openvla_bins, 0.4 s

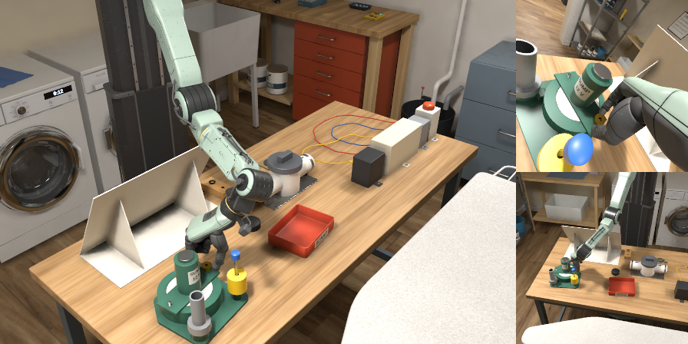R -129 231 1326, 2 85 52, -99 -4 9, 14, tips 21 34 149, 21 79 151, 8 54 84, -14 50 74. Base. Camera 1819, -1 -85 -53

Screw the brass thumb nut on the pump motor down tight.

128 128 128 128 128 128 16 112 134 128 142 122 128 128 128 128 128 128 128 128 128 128
